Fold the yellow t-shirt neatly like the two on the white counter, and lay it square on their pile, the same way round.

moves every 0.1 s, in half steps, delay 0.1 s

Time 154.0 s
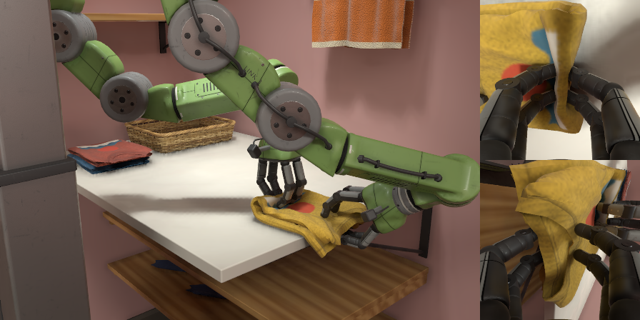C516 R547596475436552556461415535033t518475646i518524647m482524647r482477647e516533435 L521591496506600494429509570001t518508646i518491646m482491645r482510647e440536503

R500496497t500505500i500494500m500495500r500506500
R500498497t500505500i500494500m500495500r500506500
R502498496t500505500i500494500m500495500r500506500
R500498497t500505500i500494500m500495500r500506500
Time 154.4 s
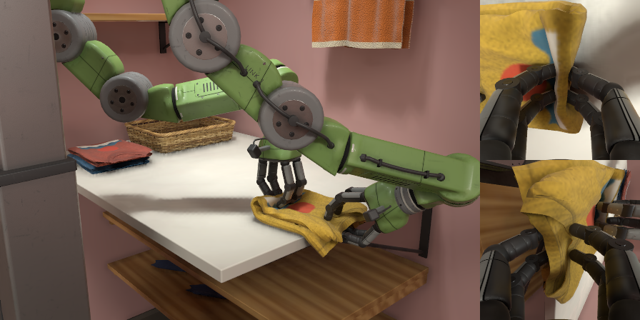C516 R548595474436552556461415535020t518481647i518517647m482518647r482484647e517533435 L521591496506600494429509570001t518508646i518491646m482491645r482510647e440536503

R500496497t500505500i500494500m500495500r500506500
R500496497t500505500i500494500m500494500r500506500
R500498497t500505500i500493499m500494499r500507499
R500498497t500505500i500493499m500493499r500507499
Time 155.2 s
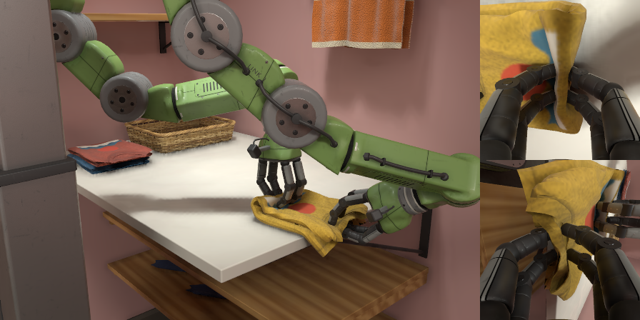C516 R549595473436552556461415535002t518490648i518509649m482515649r482492649e518532434 L521591496506600494429509570001t518508646i518491646m482491645r482510647e440536503

Rt500504499i500494498m500494498r500505498
Rt500512494i500480491m500480492r500518491
Rt500520488i500467481m500468483r500530482
Rt500527483i500459472m500460475r500538473
Ri500460473m500460476
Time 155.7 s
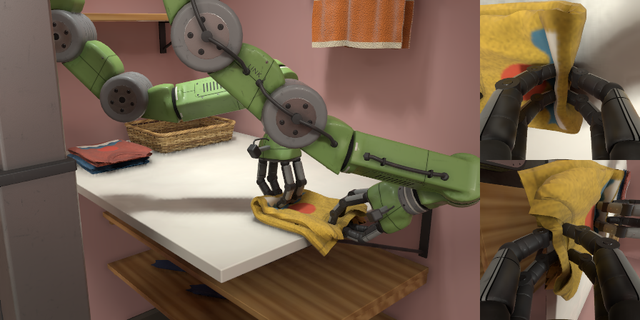C516 R549595473436552556461415535000t518492647i518508648m482514648r482495647e518532434 L521591496506600494429509570001t518508646i518491646m482491645r482510647e440536503

Rt500526484r500537474
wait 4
R499496498499500498500 L497498500
R499494498
R498490501498500497500 L497496500
R496490501498500497500 L497494500
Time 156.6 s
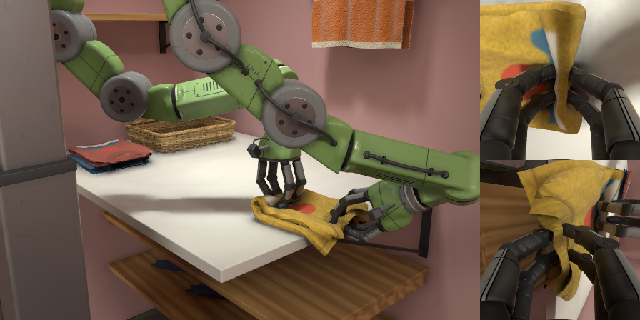C516 R549594473437554556460416536000t518492647i518508648m482514648r482495647e517532434 L521591496506600494429509570001t518508646i518491646m482491645r482510647e440536503

R497488500496500495500 L497492500
R497486500 L498492501
R497484502496500495500 L498490501
R497484502496500495500 L497490500
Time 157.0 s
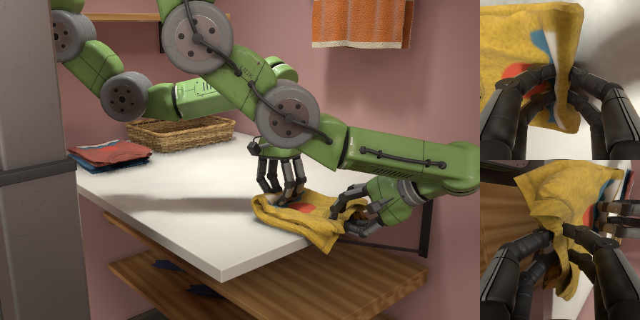C516 R549592473438557555458418538000t518492647i518508648m482514648r482495647e514532435 L521589496506600494429509570001t518508646i518491646m482491645r482510647e440535503

R496482501496500495500 L496490501
R496482501496500495500 L496488501
R496482501495500494500 L497486502
R496480501493500491500 L497486502500498500500
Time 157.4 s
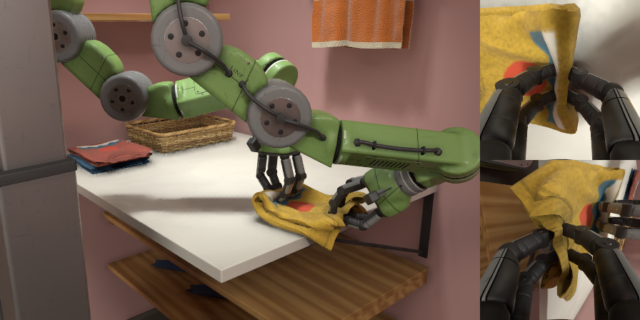C516 R549589473441561553454421540000t518492647i518508648m482514648r482495647e511532435 L521587496506600493429509570001t518508646i518491646m482491645r482510647e440535504

R492478503490500490500 L492484503
R489476506489502489500 L491482505
R486476508487502487500 L489480506501500502500
R482474509487502487500 L488480507
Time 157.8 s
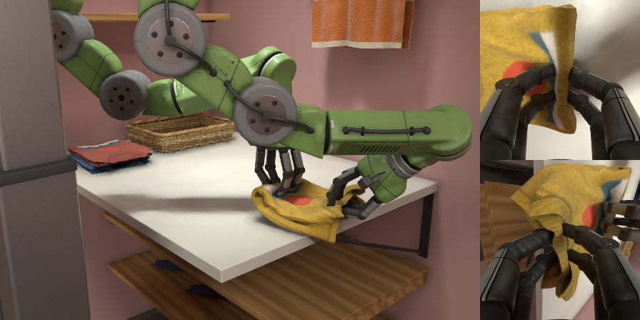C516 R547585474447570548448429547000t518492647i518508648m482514647r482495647e504532435 L520584497506600494429509569001t518508646i518491646m482491645r482510647e440534504

R480474510487500487500 L486480508
R477476510487502487500 L485480510503500500500
R476478514487502487500 L483482511
R474482515487502487500 L480486513
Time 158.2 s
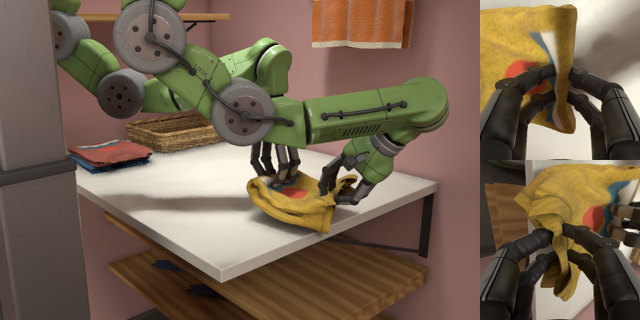C516 R544580476455579542443439554000t518492647i518507648m482513647r482494648e496532436 L517580499506600495428507569001t518508646i518491646m482491645r482510647e438534504

R472486517490500487500m500462477 L480488516
R472490519493500491500 L476490519501500502500
R469490522492502493500 L472492522
R465492527492502493500 L470492526
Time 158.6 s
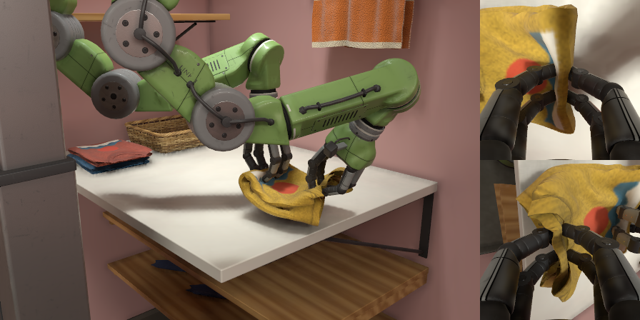C516 R538578480462585536439447559000t518492647i518507648m482513647r482494648e488534436 L512578502505600495429507570001t518508646i518491646m482491645r482510647e434534505

R461492531492502493500 L465494530
R458492533494502492500 L462494532501502502500
R456494535495500494500 L459496535
R457496536495500494500 L460494537
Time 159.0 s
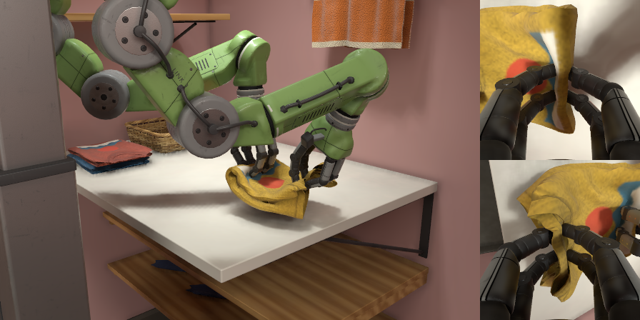C516 R530577486467589532437454562000t518492647i518507648m482513647r482494648e482537435 L505577509505600496429506570001t518508646i518491646m482491645r482510647e428535506

R459496535493502495500 L460496537
R460496534495502497500 L462496535
R462496532496502495500 L463498534501502502500
R465496530496500495500 L466498532
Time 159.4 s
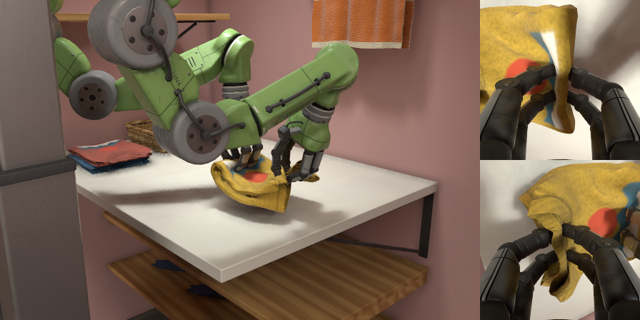C516 R522576494471591529436459565000t518491647i518507648m482513647r482494648e478539434 L497576516505600496429506571001t518508646i518491646m482491645r482510647e421535507

R467498526498500497500 L470500526
R470498523498500497500 L473500524501500502500
R475498520498502497500 L475500520
R481498518 L480498516
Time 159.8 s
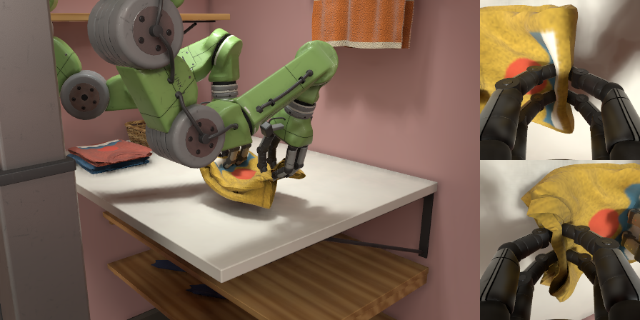C516 R516576499473593527435462566000t518491648i518507648m482513647r482494648e477540434 L491576522504600496430506571001t518508646i518491646m482491645r482510647e417535507

R487498510 L487498510
hold
R499498498
hold
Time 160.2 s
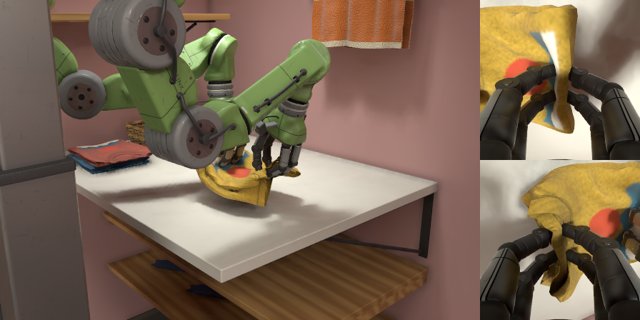C516 R515576500474593527435462566000t518491648i518507648m482513647r482494648e477540434 L490576523504600496430505571001t518508646i518491646m482491645r482510647e416535507

hold
hold
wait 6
R499498498499500498500
hold
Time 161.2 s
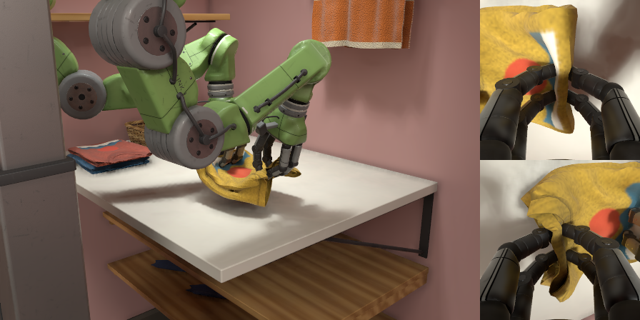C516 R515576500474593527435462566000t518491648i518507648m482513647r482494648e477540434 L490576523504600496430505571001t518508646i518491646m482491645r482510647e416535507

hold
hold
hold
hold
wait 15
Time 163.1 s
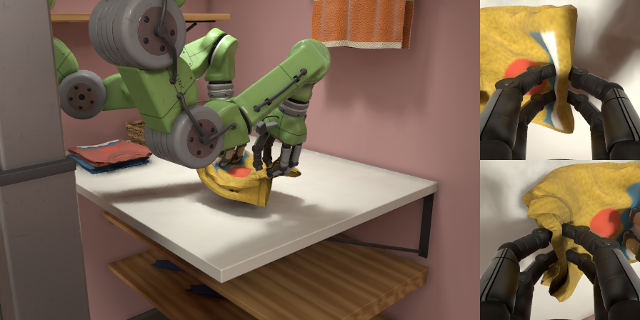C516 R515576500474593527435463566000t518491648i518507648m482513647r482494648e477540434 L490576523504600496430505571001t518508646i518491646m482491645r482510647e416535507

Re502512503 Le501512502
hold
R497500500e501504502 Le507522502
Re500494500 Le508524501
hold
